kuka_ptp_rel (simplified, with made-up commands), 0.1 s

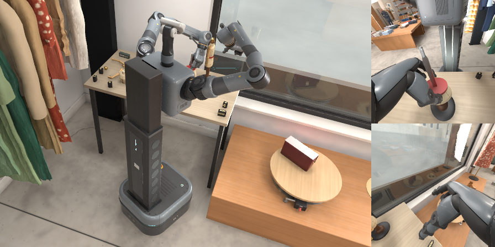R joints 120 88 -81 123 -94 82 -67, 483 -115 473, 33 38 -86, 77 -64 1, 67, tips 17 -10 123, 29 103 124, 6 44 75, -13 40 67. L joints 97 59 -114 79 -35 91 81, 464 178 224, -28 28 -92, 63 78 5, 29, tips 17 -15 123, 26 -76 125, 6 -45 63, -14 -42 56. Torso joints 647. Base. Camera -967 -1007 1428, 57 47 -68, 69 -72 8

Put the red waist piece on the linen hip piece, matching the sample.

R: GRIP(66.8)
L: GRIP(34.2)
L: SET_thumb({thumb_x 0.0, thumb_y 2.3, thumb_z 0.0})
L: SET_index({index_x 0.1, index_y -2.3, index_z 0.0})
